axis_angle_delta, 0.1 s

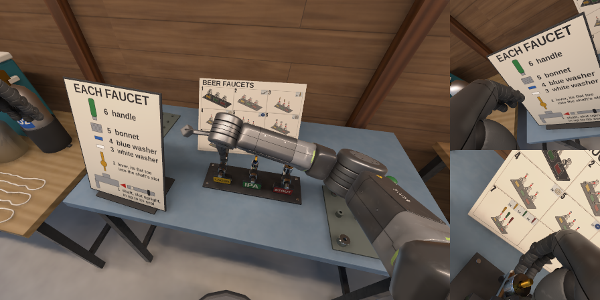R 523 -82 131, 0 1 -100, 96 -27 0, 22, tips 14 26 125, 23 63 125, 6 64 124, -10 42 56, -22 42 51. L 341 271 423, 0 0 -100, -100 0 0, 96, tips 15 12 123, 21 -106 124, 4 -106 125, -13 -107 122, -28 -104 102. Base. Head -9 45. Camera 71 -11 620, 69 -12 -71, -16 -99 0

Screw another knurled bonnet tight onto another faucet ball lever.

right position: 0.1 -0.1 0.0; rotation: -0.85 0.32 0.42 0.6; gripper: 0.8; thumb: 0.2 0.8 -0.2; index: 0.0 -0.2 -0.1; middle: 0.0 -0.1 -0.1; ring: 0.0 0.0 0.0; little: 0.1 -0.1 0.0
left position: 0.0 0.0 0.0; rotation: 0.98 0.18 0.02 0.1
base: 0.0 0.0 0.0
